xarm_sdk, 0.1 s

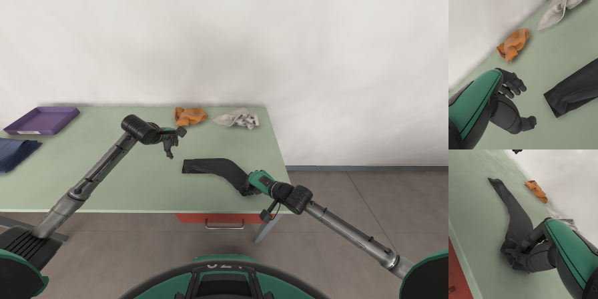R 390 -101 827, 23 18 -96, 77 57 29, 0, tips 14 37 125, 22 51 126, 5 52 127, -13 47 121, -28 49 109. L 500 206 938, -1 0 -100, -100 0 1, 52, tips 15 -13 124, 21 -80 125, 4 -81 125, -13 -81 121, -28 -83 110. Base. Head 0 46. Camera 100 0 1389, 66 0 -75, 0 -100 0
right.set_servo_cartesian([389.8, -101.5, 826.5, 162.9, -0.6, 126.8])
right.set_gripper_position(0)
right.move_thumb(14.0, 37.4, 124.5)
right.move_index(22.2, 50.7, 125.8)
right.move_middle(4.5, 51.7, 127.2)
right.move_ring(-12.6, 47.1, 121.5)
right.move_little(-28.0, 49.4, 109.2)
left.set_servo_cartesian([500.2, 206.0, 938.2, 179.5, 0.2, -90.0])
left.set_gripper_position(464)
left.move_thumb(15.3, -12.9, 124.2)
left.move_index(20.9, -80.1, 125.0)
left.move_middle(4.0, -80.7, 124.9)
left.move_ring(-12.8, -80.6, 121.4)
left.move_little(-27.7, -83.3, 109.6)
base.move(0.0, 0.0, 0.0)
head.move(-0.1, 45.8)

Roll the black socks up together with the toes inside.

right.set_servo_cartesian([392.3, -99.3, 834.5, 169.3, -0.4, 127.0])
right.set_gripper_position(1)
right.move_thumb(21.2, 81.1, 98.8)
right.move_index(17.9, 25.0, 112.3)
right.move_middle(5.1, 35.0, 117.4)
right.move_ring(-12.5, 47.4, 121.7)
right.move_little(-27.9, 50.2, 109.2)
left.set_servo_cartesian([500.1, 206.0, 938.2, 179.5, 0.2, -90.0])
left.move_thumb(15.3, -12.3, 124.3)
left.move_index(20.9, -80.5, 124.7)
left.move_middle(4.1, -80.8, 124.9)
left.move_ring(-13.4, -80.5, 121.5)
left.move_little(-27.6, -83.2, 109.7)
base.move(0.1, -0.2, 0.0)
head.move(0.0, 45.8)
